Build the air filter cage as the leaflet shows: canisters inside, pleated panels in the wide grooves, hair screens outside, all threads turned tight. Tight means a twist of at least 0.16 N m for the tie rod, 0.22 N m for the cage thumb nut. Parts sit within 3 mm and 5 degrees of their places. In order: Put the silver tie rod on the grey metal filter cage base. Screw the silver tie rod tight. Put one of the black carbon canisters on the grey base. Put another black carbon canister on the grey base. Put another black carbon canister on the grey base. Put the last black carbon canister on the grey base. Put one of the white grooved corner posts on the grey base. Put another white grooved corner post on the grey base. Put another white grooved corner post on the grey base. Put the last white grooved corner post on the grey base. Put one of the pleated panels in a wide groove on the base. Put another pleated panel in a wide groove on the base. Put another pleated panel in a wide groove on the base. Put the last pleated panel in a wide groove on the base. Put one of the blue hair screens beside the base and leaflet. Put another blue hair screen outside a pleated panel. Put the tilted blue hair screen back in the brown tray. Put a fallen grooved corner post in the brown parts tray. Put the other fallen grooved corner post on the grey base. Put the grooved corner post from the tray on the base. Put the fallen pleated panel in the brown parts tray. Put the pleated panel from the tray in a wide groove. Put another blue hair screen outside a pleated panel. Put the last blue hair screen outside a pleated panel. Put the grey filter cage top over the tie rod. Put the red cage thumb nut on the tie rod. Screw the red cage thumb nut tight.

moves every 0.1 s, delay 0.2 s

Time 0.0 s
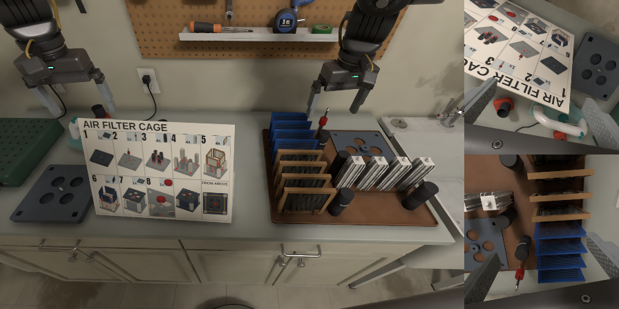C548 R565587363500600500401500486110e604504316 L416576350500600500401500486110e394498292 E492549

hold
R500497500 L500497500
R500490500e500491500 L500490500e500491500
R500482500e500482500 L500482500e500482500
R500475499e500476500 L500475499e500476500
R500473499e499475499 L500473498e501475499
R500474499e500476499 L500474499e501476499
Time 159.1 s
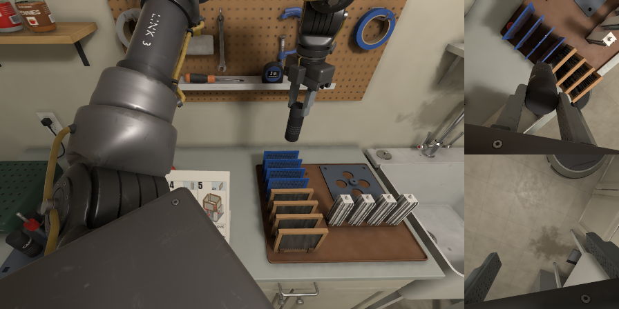C543 R617589193500600500441500581110e617513136 L545577374500600500551500414038e480499360 E554543

B500500584
R499500500 B500500585
B500500585
B500500585
B500500584
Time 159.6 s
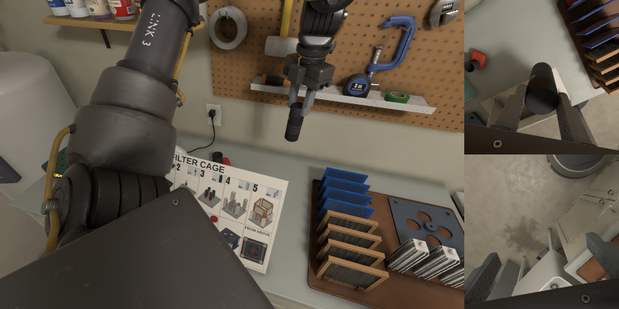C543 R617589193500600500441500581110e617513136 L544577375500600500551500414038e480499360 E554543

B500500583
B500500583
B500500581
B500500578
B500500575
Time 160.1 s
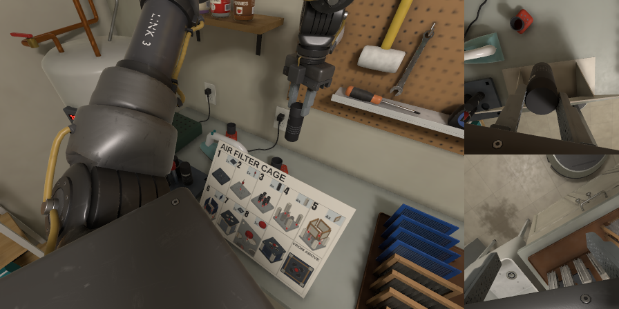C543 R617589193500600500441500581110e617513136 L544577375500600500551500414038e480499360 E554543

B500500574
B500500569
B500500565
B500500561
B500500557
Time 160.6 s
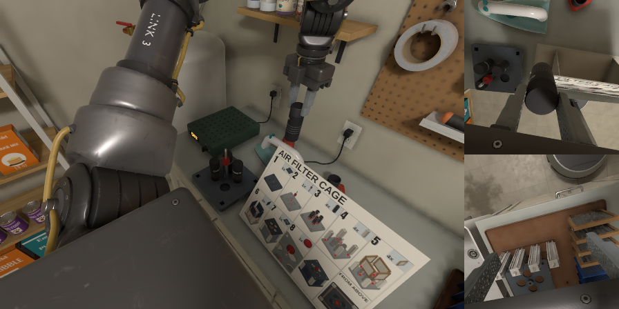C543 R617589193500600500441500581110e617513135 L544577374500600500551500414038e481499360 E554543

B500500553
B500500549
L500500499 B500500542
R500500499 B500500536
R500500498 L501499499 B500500532
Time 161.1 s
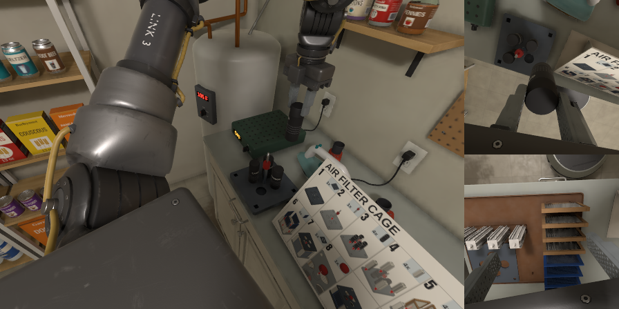C543 R617589193500600500441500581110e616513134 L544577374500600500551500414038e483499360 E554543

L501499499 B500500526
B500500520
R500500499 B500500514
L501500499 B500500508
hold
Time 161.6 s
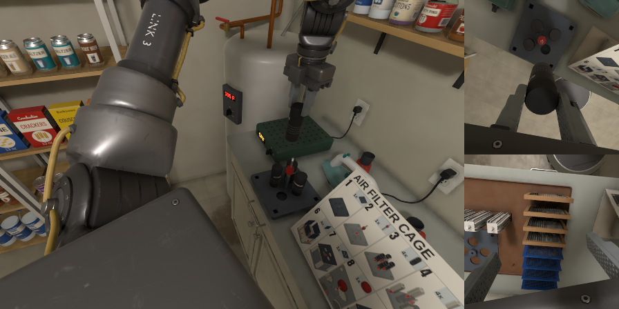C543 R617589193500600500441500581110e615513133 L545577374500600500551500414038e484499360 E554543

R500500499 L501499499
hold
hold
hold
hold
